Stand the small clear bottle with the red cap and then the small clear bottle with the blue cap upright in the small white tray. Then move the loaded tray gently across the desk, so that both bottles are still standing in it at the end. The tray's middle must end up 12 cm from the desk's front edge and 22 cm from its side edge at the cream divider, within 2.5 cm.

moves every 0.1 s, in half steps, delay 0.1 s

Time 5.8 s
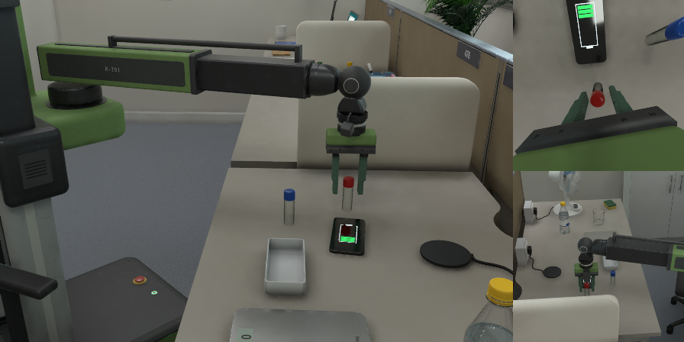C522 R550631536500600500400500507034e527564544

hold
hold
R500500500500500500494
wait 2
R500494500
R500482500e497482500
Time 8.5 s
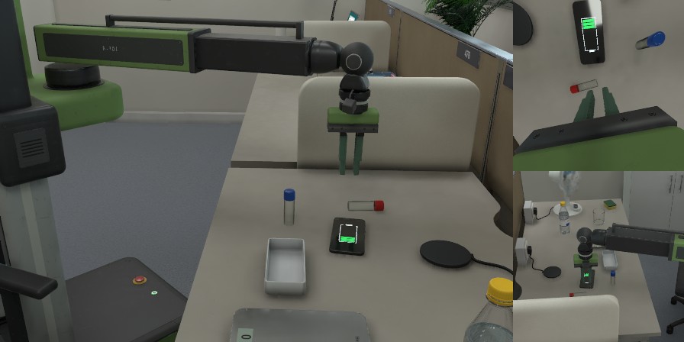C522 R550618535499600500400499507020e527551544

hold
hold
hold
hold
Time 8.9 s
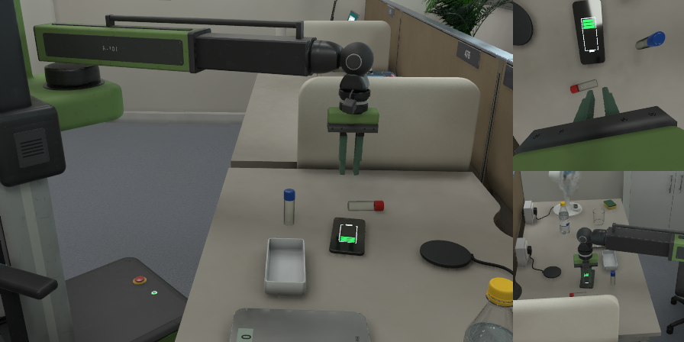C522 R550618535499600500400499507020e527551544

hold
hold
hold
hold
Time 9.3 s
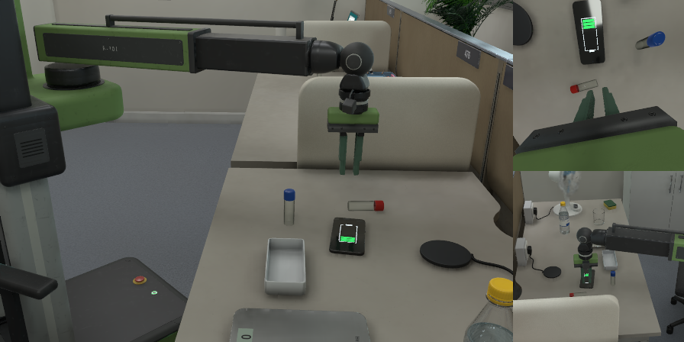C522 R550618535499600500400499507020e527551544

hold
R500500500500516500524
R500500500500536500500
R500500500500562500500
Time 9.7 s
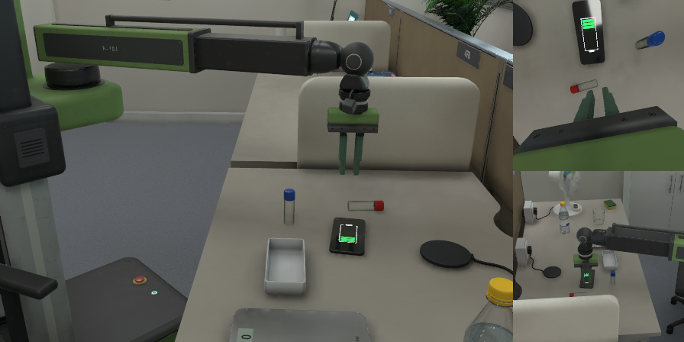C522 R550618535499600500401499512028e527551544

R500500500500582500500
R500500500500602500500
R500500500500616500500
R500500500498626499500
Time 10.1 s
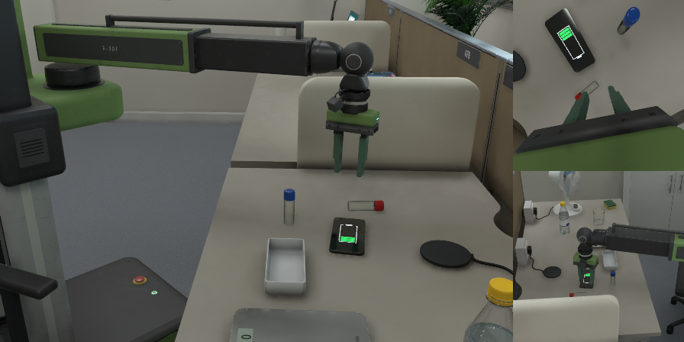C522 R550618535499600500421500562044e527551544

R502500501498628499500
R502500501500630500500
R500500500500630500500
R500500500500630500500
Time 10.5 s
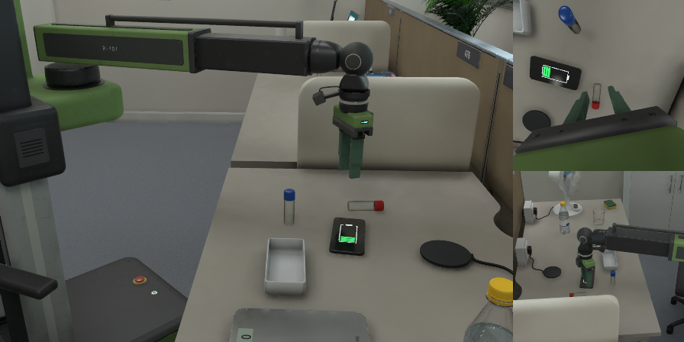C522 R550618535500600500490500600044e527551544

R500500500500630500500
R500500500500630500500
R500500500500630500500
R500500500500628500500
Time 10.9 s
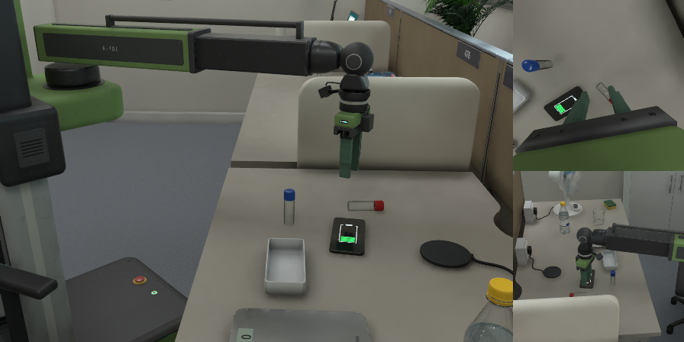C522 R550618535499600500566501575044e527551544

R500500500500628500500
R500500500498630499500
R500500500498630499500
R500500500498624499500
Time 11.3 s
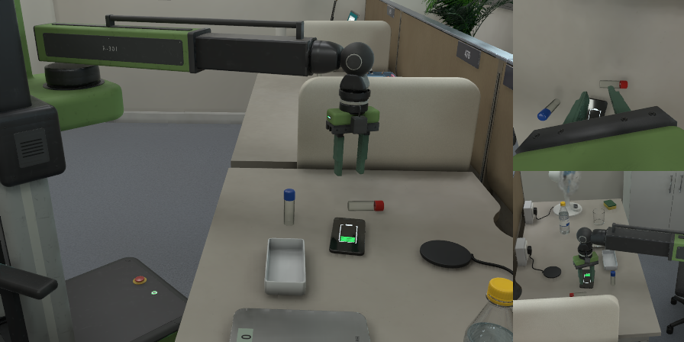C522 R550618535500600500600501503044e527551544

R500500500500616500500
R500500500500604500500
R502500501500590500500
R508500499495570504500
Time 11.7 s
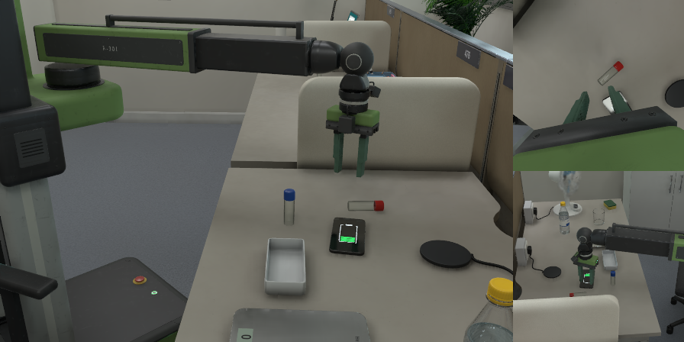C522 R550618535499600500577500436044e527551544

R514498498491554508500
R520498497489544514500
R521496498490540517500
R521494498490540517500
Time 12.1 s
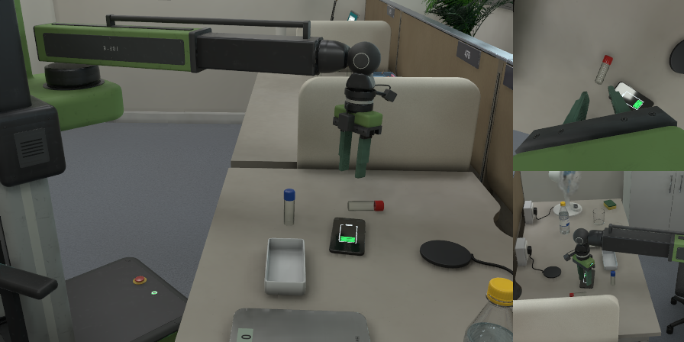C522 R552618535493600496551500414044e535551546

R520494497491540518500
R518492499494538518500
R518492499494538518500
R517490500495534516500
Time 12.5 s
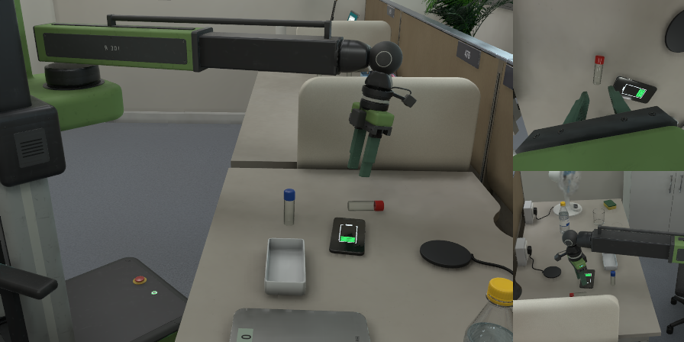C522 R556616534480598495527500404044e547551545

R516490502496532515500
R513490502499528514500
R512492501499524512500
R510494500500520510500
